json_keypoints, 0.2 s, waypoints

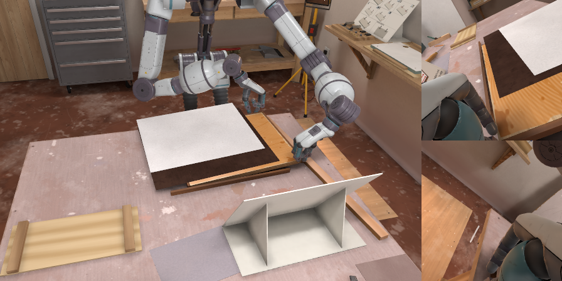R 344 143 803, 19 -7 -98, 18 98 -4, 1, tips 21 42 153, 24 73 155, 9 54 93. L 751 203 812, -11 -2 -99, -20 98 0, 0, tips 18 -45 152, 25 -67 153, 9 -54 93. Base. Camera 1754 -424 1678, -79 20 -57, 24 97 2
{"right": {"points": [320.6, 151.9, 920.7, 342.0, 132.9, 803.6, 345.8, 154.1, 802.9], "thumb": [21.4, 42.0, 153.0], "index": [23.8, 73.4, 155.3], "middle": [8.5, 54.4, 92.8]}, "left": {"points": [763.8, 204.7, 931.4, 749.0, 212.5, 812.1, 753.0, 192.9, 812.0], "thumb": [18.0, -44.7, 152.0], "index": [24.8, -67.4, 152.7], "middle": [8.7, -54.1, 92.8]}, "base": [0.0, 0.0, 0.000]}

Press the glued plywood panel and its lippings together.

{"right": {"points": [331.0, 151.6, 926.4, 355.0, 126.7, 810.1, 362.3, 161.4, 809.6], "thumb": [21.2, 41.6, 153.0], "index": [12.1, 100.1, 156.7], "middle": [8.5, 54.6, 92.6]}, "left": {"points": [754.4, 200.6, 926.4, 736.0, 207.9, 807.6, 739.8, 188.2, 807.5], "thumb": [24.0, -41.7, 154.0], "index": [19.8, -70.4, 153.7], "middle": [8.7, -54.0, 92.9]}, "base": [-0.1, -0.1, 0.000]}
